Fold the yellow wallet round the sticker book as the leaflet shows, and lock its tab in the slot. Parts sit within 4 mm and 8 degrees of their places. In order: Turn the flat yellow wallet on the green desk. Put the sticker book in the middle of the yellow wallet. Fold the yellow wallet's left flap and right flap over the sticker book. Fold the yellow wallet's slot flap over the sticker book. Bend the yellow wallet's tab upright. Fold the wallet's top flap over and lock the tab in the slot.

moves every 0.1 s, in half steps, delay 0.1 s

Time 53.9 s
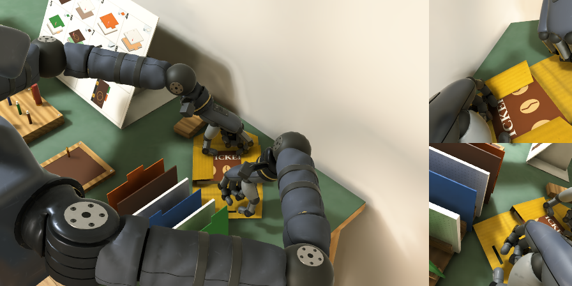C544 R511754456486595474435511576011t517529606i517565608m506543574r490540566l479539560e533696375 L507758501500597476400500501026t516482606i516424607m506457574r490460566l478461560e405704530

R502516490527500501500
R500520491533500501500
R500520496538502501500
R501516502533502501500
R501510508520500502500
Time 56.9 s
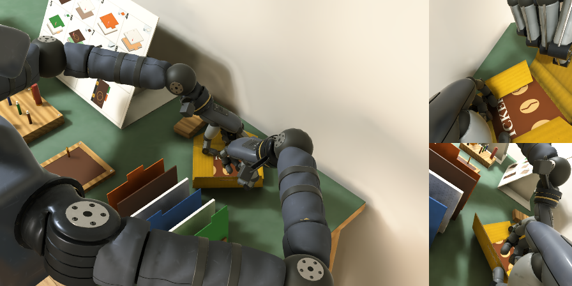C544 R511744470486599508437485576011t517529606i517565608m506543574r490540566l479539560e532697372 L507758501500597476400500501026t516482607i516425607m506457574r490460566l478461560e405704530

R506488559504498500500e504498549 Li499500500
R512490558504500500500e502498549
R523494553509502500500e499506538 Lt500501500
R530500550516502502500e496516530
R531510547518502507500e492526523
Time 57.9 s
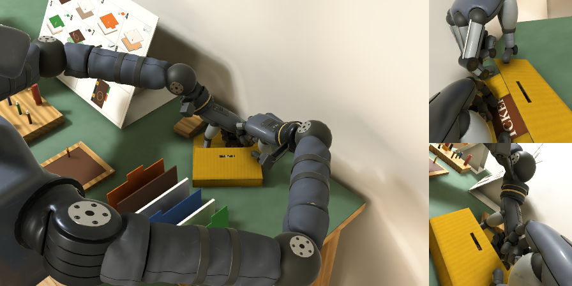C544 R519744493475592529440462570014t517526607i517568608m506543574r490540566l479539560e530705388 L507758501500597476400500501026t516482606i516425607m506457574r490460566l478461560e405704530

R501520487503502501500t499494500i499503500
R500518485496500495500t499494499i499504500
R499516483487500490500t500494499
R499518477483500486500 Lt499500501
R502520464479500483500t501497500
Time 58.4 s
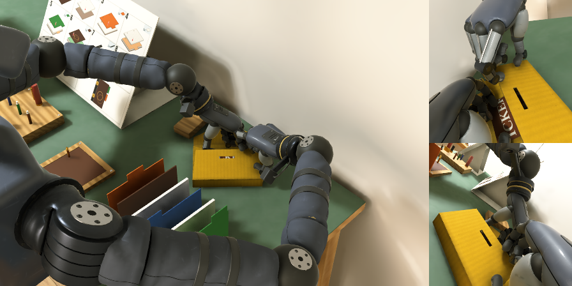C544 R519749490475592529440462571025t516519606i516573608m506543574r490540566l479539560e530708385 L507758501500597476400500501026t516482606i516425608m506457574r490460566l478461560e405704530

R504518455479500483500t500499500
R504510470486500489500t500504499i501497499m500500499r500500499l500500499
R502504488t500507499i501494498m500500497r500500497l501500497 Li499499500
Rt500509498i501492497
Rt500500501i499503501m500500501r500500501l500500501
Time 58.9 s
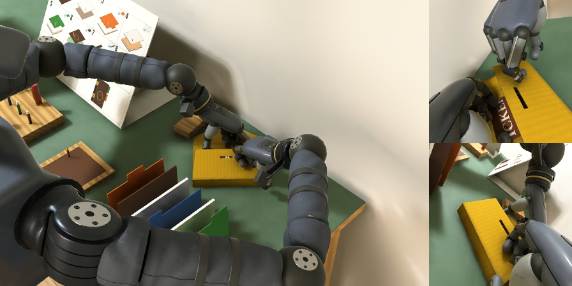C544 R520752481486598517437479575023t516520606i517571607m506543573r490540565l479539559e531703381 L507758501500597476400500501026t516482607i516424608m506457574r490460566l478461560e405704530

Ri499507502l500500502
Rt500496501i498509503
Ri499506502 Li500499500
hold
hold
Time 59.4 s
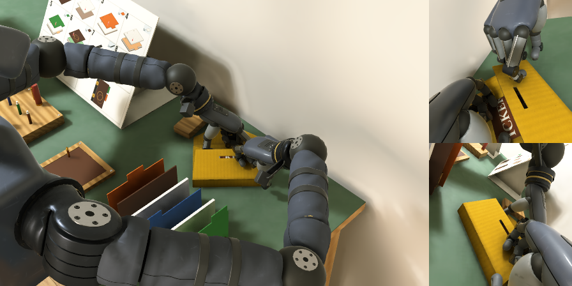C544 R520752481486598517437479574024t516520607i516575608m506543574r490540566l479539559e531703381 L507758501500597476400500501026t516482607i516424608m506457574r490460566l478461560e405704530

hold
hold
R501508497508500509500i500501500 Li499500500
R504514494518498516500 Lt500501501
R505518496515496513500 Li500501500
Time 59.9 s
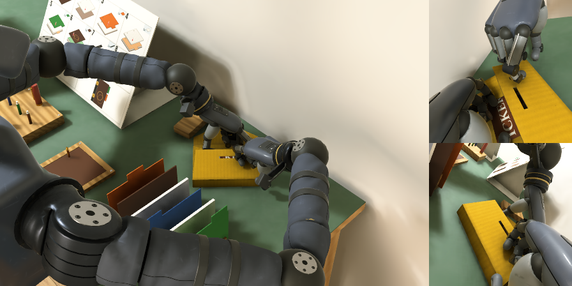C544 R520753481482596521438473573025t516520606i516576608m506543574r490540566l479539559e531704380 L507758501500597476400500501026t516482607i516424608m506457574r490460566l478461560e405704530

R503516501506494504500i500499500
R500514509492490492500i500498501
R499512513482486484500 L499502503500498500500t500499500
R500506509486490487500i500498501e507476532 L498476516503492501500t500497499i500503499m500500499r500500499l500500499
R502504504e504488514 L499450529506486504500t500494499i501506499m500500497r500500497l501500497
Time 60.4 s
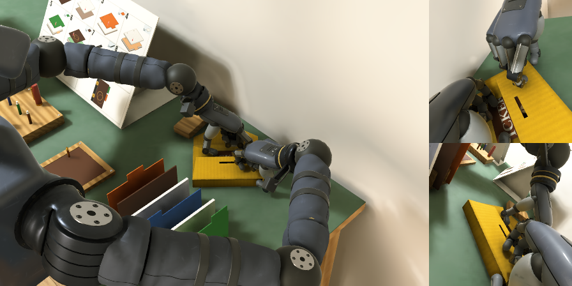C544 R520756483483597517431476568024t516520606i516574608m506543574r490540566l479539559e530707383 L507758502499597476400499500026t516482607i516425608m506457574r490460566l478461560e405704530

L501450537511478506500t501489498i502511497
L501474539515470509500t501489498i502510497m500500497r500500497l501499497
Ri500499500 L500492535517468510500t500502501i499500502m500500503r500500502l500500502
L499498529518468512500t500502502i499498503
L500498526517466510500t500504501i500500502m500500502r500500502l500500502
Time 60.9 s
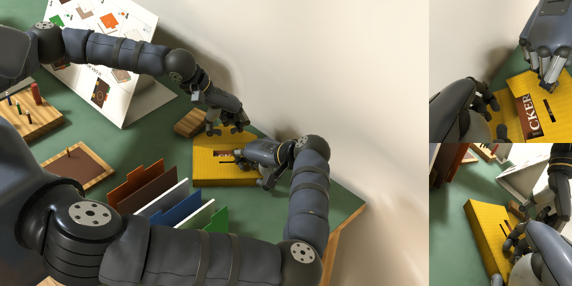C544 R520756483484597516430478568024t516520606i516574607m506543574r490540566l479539559e531705385 L506750511497599488403494475013t517473606i517434607m506457572r490460564l479461558e406695532

L500500524515466509500t500497499i501506498m500500497r500500497l500500498e523476492
L497500529509464507500t500499500i500499500m500500501r500500501l500500501
L497504534504462505500r500500501l500500501
L495508539501462502500i499496501m500500502
L496512541500462500500
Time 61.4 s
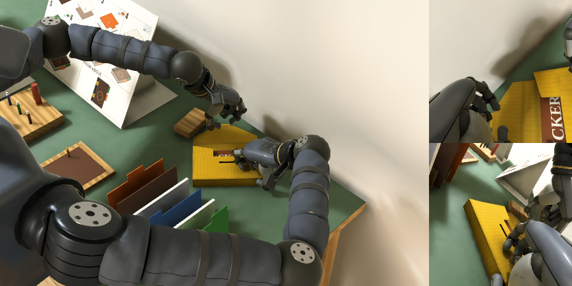C544 R520756483484597516430478568024t516520606i516574607m506543574r490540566l479539559e531705385 L506750520493600494417491444013t517473606i517433608m506457574r490460566l478461559e410691530

L499516542500462500500
Ri500498501 L499522538502462499500
R502506499 L500540530504468498500
R502508499 L500554524506474498500
L499544513504486498500
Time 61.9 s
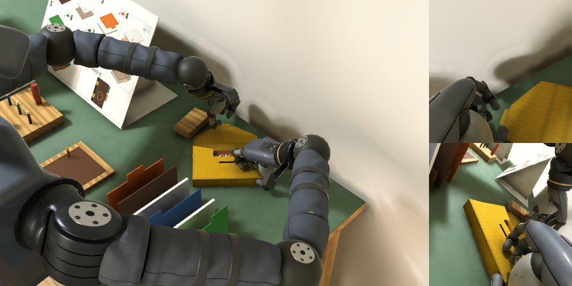C544 R520756483484597516430478568024t516520606i516574607m506543574r490540566l479539559e531705385 L505757529496600494440493421014t517473607i517432608m506457574r490460566l478461560e412695528

L502524504e505506496
L503508501500500500500
hold
Li500500501
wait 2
L499504494500500500500
L500504489502500499500
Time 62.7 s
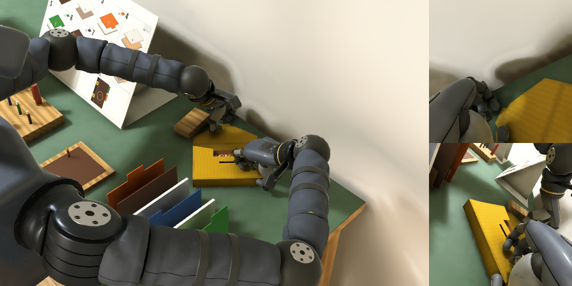C544 R520756483484597516430478568024t516520606i516574607m506543574r490540566l479539559e531705385 L505761531497600495443494418014t517473607i517433607m506457574r490460566l478461560e413697527

Rt500501500i500499502 L499504487
L499504487
L500502489504500498500
L502502490508500494500
L502502490510502493500i500504500
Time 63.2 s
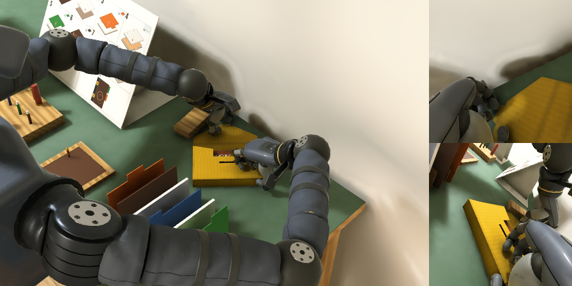C544 R520756483484597516430477568024t517520607i517573608m506543574r490540566l479539559e531705385 L505761529499600498444497417015t517473607i517430608m506457574r490460566l478461560e413697527

L502500490509502492500i501504499
L502500490510502493500i501505499
L502500490508502494500t501501500i501506498
L504502494500502500500i501507497
Ri499500501 L504504498492502506500
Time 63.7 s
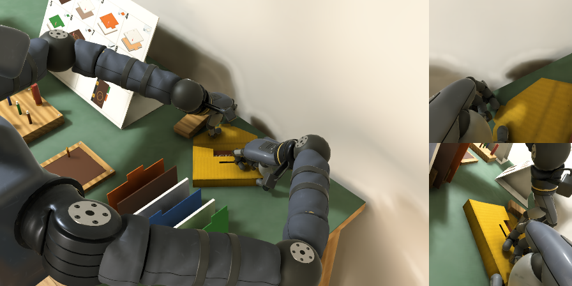C544 R520756483484597516430477568024t517520607i517573608m506543574r490540566l479539559e531705385 L505760528505600507444509418015t517473606i516429610m506457574r490460566l478461560e412698528

Rt499501499 L504504498492502506500i502508496
hold
Rt499501499 L502502495498502501500
Li501507497
hold
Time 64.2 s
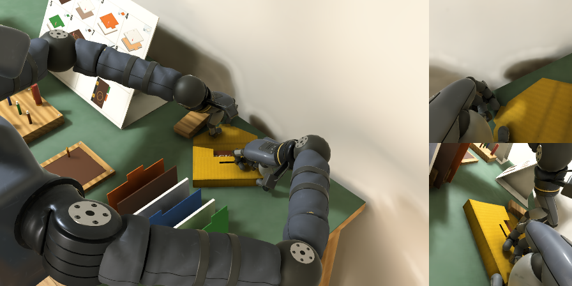C544 R520756483484597516430477568024t517520606i516573607m506543574r490540566l479539559e531705385 L505761529502600503444504417015t518474606i517431608m506457574r490460566l478461560e413698527

L501502493i501507497
hold
L500502491503502497500i502507496
L502500488507500495500t500499501
L502500488510500493500i501507496
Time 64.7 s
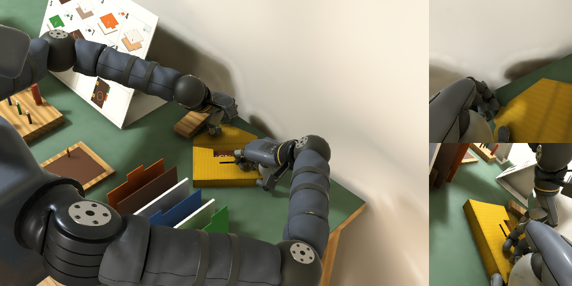C544 R520756483484597516430477568024t517520606i516573607m506543574r490540566l479539559e531705385 L505761529503600504444505417015t518474606i517432608m506457574r490460566l478461560e412698528

R500508500i499501502 L503500488512502493500t499499501i501507497e500498500
Rt499502500 L502502488510502493500t499500500e498498501
L500502491508502494500
Rt499501500 L501500497i499497502
L501500497504500498500t501501500i499494503
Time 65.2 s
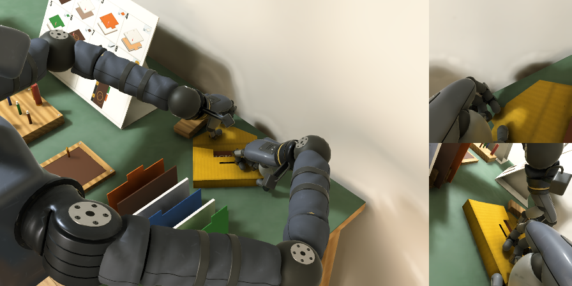C544 R520756482484597516430477568023t517520606i516573607m506543574r490540566l479539559e531705385 L505760527509599513445516418010t517473607i518439605m506457574r490460566l478461560e412698528

Lt501501500
Rt500501500
L501502502
Ri499501502
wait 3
Ri499502502 L501504502
Rt501500500
hold
hold
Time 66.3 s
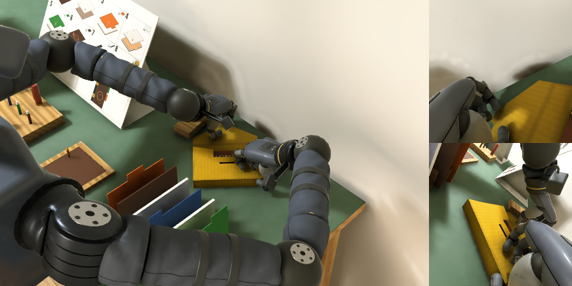C544 R520756482484597516430477568023t517520606i516573608m506543574r490540566l479539559e531705385 L505760527510598515445518419014t517474606i517433608m506457574r490460566l478461560e412698527

Rt499500500 L500498509490500507500
L498496516480498513500t499500500
L497498519478498514500
L498506516480500513500
L500510509487500510500
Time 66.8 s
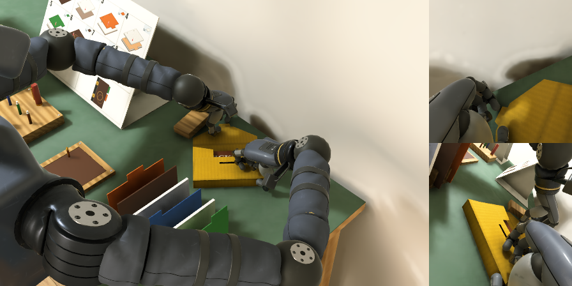C544 R520756483484597516430477568023t517520606i516573608m506543574r490540566l479539559e531705385 L504760529502600502445502417014t517474606i517433608m506457574r490460566l478461560e412697528

L503512501493500505500
Ri499503502 L502508495t501500500
Rt499499500 L501504493
L499502494506500498500
L499502494508500494500
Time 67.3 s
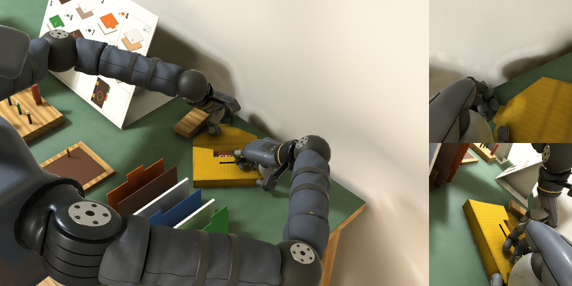C544 R520756482484597516430477568024t516520606i516573608m506543574r490540566l479539559e531705385 L504761529499600497445497417014t517473606i517432607m506457574r490460566l478461560e413698527

L499502494512500493500e499494503
Rt500501500 L501500493514500492500i500501500
L501500493513502490500t500501501
L502500495511502491500t500502501
Ri499503502 L502500495508500494500i500502500
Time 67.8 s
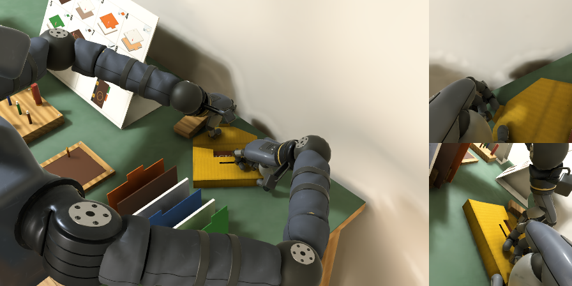C544 R520756482484597516430477568024t516520607i516574607m506543574r490540566l479539559e531705385 L504760528506599509445511417014t517473606i517431608m506457574r490460566l478461560e412697528

L501502493507500497500
Li500503499
hold
Rt501500500
Lt500502501
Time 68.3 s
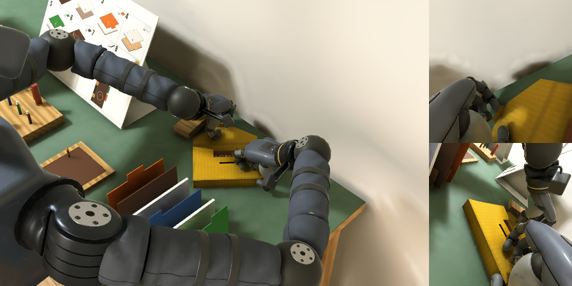C544 R520756482484597516430477568024t516520607i516574607m506543574r490540566l479539559e531705385 L505760527509599513445515418014t517473606i517431608m506457574r490460566l478461560e412698528

Li501504498
hold
L500504496
L501504493498500501500
Rt499500500 L500504491496500502500i500503499
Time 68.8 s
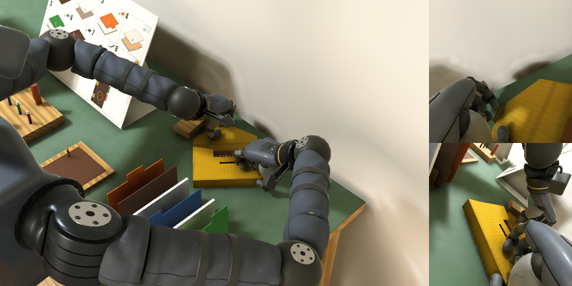C544 R520756482484597516430477568024t517520607i516574607m506543574r490540566l479539559e531705385 L505760527508599513445515418014t517473606i517433607m506457574r490460566l478461560e412698528

L502504490494500502500
L504506489492502506500
L504506489490502507500
L502506490490500507500i500501500
Ri499503502 L499506494490500507500i500500501
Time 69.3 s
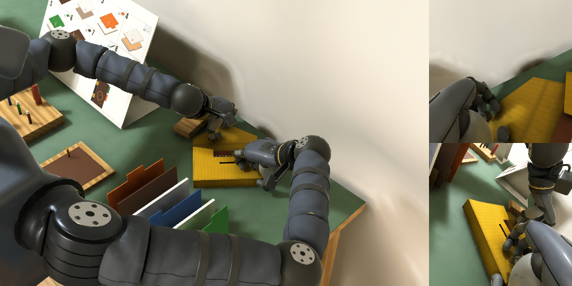C544 R520756482484597516430477568024t516520607i516574607m506543574r490540566l479539559e531705385 L505761524505600506444507417013t517474606i518435606m506457574r490460566l478461560e413698527

L501506497492500506500t501502501i500499501
hold
Li499499501
L500502500i499498501
R500506500 L500490500498500501500t501501501
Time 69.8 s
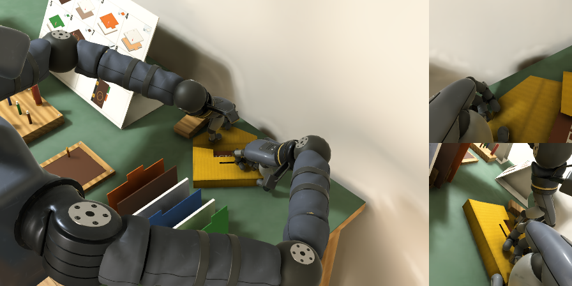C544 R520756482484597516430477568024t516520607i516574607m506543574r490540566l479539559e531705385 L505761523502600501444502417014t517474607i517434607m506457574r490460566l478461560e414698527

R500504500 L500478504495500504500i499498501
Ri499503503 L499478518492500506500t500499500i500499500
L495488528488500507500
L492502527488500507500t499499499
L492510523490500507500
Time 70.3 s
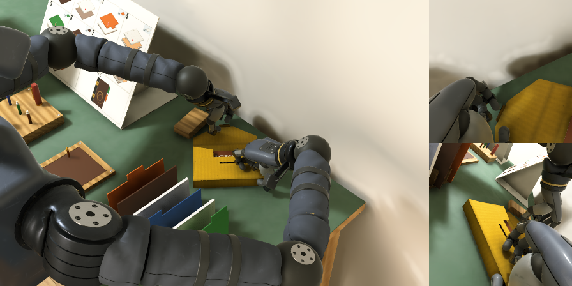C544 R520756482484597516430478568024t516520607i516574608m506543574r490540566l479539559e531705385 L504757527497600494444494417015t518475607i517432608m506457574r490460566l478461560e413696528

L496518511
Ri499503501 L497518499
L498514496
Le504492500
Ri499502501
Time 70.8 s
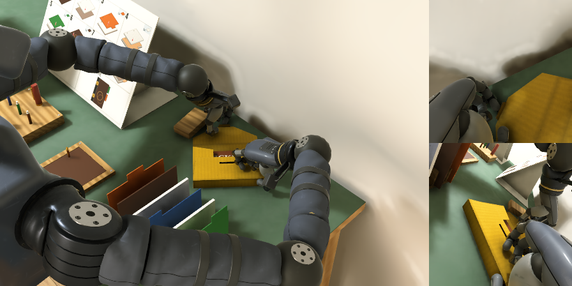C544 R520756482484597516430478568024t516520607i516574608m506543574r490540566l479539559e531705385 L503761528495599491445490417014t517474606i517432608m506457574r490460566l478461560e412697528

hold
L501502497
L500502491
L502502484
Ri499501501 L501494487
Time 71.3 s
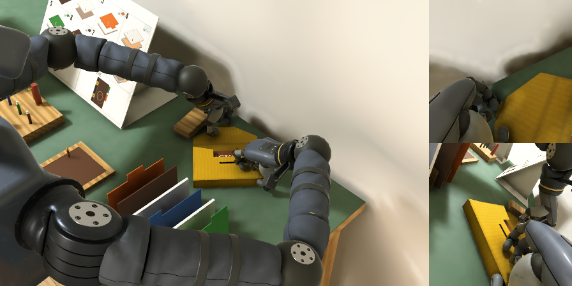C544 R520756482484597516430478568024t516520607i516574608m506543574r490540566l479539559e531705385 L503761527495599491445490417014t517474606i517432608m506457574r490460566l478461560e413696528

L500482491i500501500
L502466490498502501500
L503454486
L502452480i501504498
L502454475i501505498
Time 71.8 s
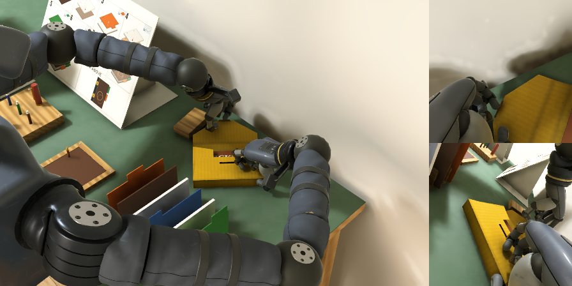C544 R520756482484597516430478568024t516520607i516574607m506543574r490540566l479539559e531705385 L503753525495599491445489417016t517474606i517430609m506457574r490460566l478461560e413693528

L503460471
L502466469i501505498
L501480478i501505499
L500494491
Ri499501502
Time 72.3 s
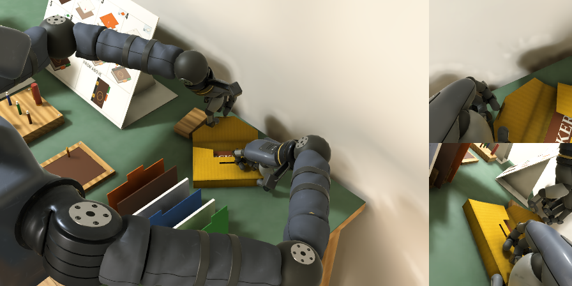C544 R520756482484597516430478568024t516520607i516574607m506543574r490540566l479539559e531705385 L503744519495599491444489418014t517474606i518433607m506457574r490460566l478461560e414689528

hold
L499502503499500503500
L495506519494500507500i500501500
L494510537489500514500
L494526542490500517500
L495540533495502519500i499498500
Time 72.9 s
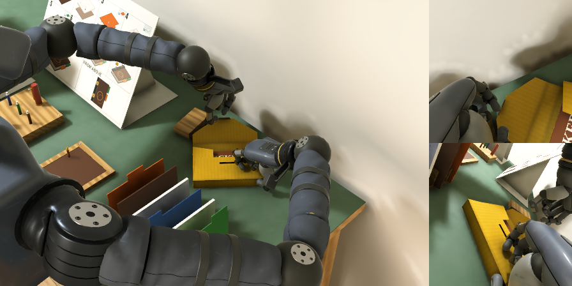C544 R520756482484597516430478568024t516520607i516574608m506543574r490540566l479539559e531705385 L502746522489599487445483418013t517474606i518435607m506457574r490460566l478461560e415690528

R500506500 L494550522499504518500e520510485
L495550513497502514500
Ri499502501 L495542493493498503500
L497526473489496494500
L499492472491496489500
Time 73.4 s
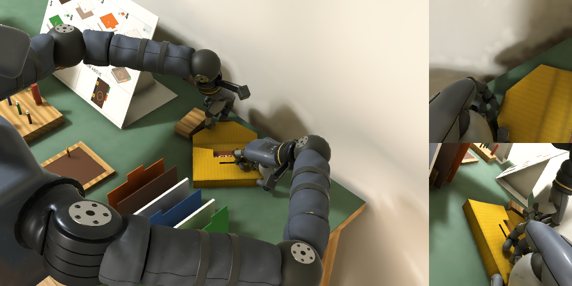C544 R520756482484597516430478568024t516520607i516574608m506543574r490540566l479539559e531705385 L500757526477596482447472420014t517474606i517433607m506457574r490460566l478461560e418693525

L500460476494496487500
L500448474498498490500
L501450467502500495500
L500456461
L502462454i500500501e509478496
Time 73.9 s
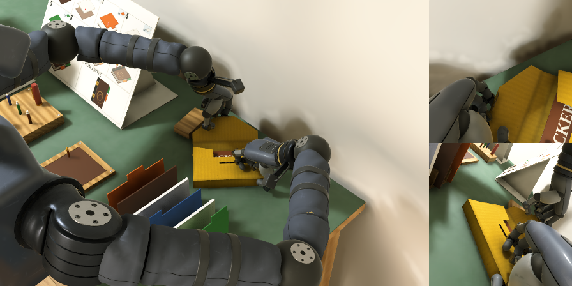C544 R520756482484597516430478568024t516520607i516574608m506543574r490540566l479539559e531705385 L500749518486596478446474420014t517474606i517432607m506457574r490460566l478461560e415692527

L502470449e517478493
L502480445i500501500
L503490442500502500500
L505498441500504500500
L508510442500508500500
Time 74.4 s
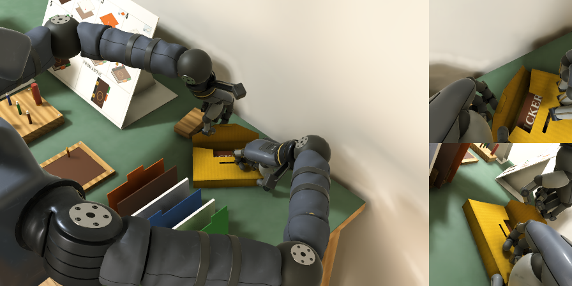C544 R520756482484597516430478568024t516520607i516574608m506543574r490540566l479539559e531705385 L501742505486597479446474420015t517474606i517432608m506457574r490460566l478461560e418688525

L509518450502512499500i500502499
L507514471
L504506489
hold
hold
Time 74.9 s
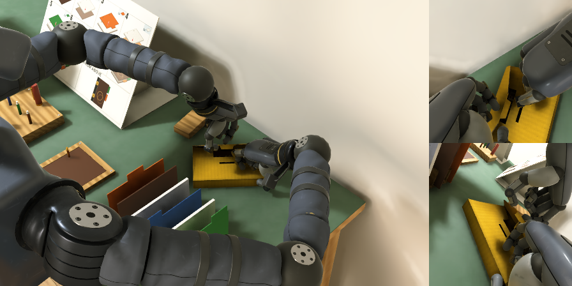C544 R520756482484597516430478568024t516520607i516574608m506543574r490540566l479539559e531705385 L502744495485597480441475423014t517474606i517433607m506457574r490460566l478461560e422689522

L511514495508508492500
L522526490516514487500
R499506498 L526532491521514482500
R499508498 L526532495522512480500i500499500
L516526497515508485500
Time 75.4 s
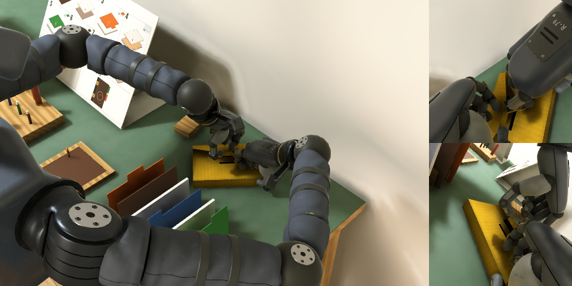C544 R520756482484597516430478568024t516520607i516574608m506543574r490540566l479539559e531705385 L506748493492599491434488426014t517474606i517434607m506457574r490460566l478461560e424691521

R500508500 L506518499509502492500i500499501
L501512502507500495500i500499501
L499510503507500495500e498498501
L499510503506500493500
L501508502506500493500i499498501
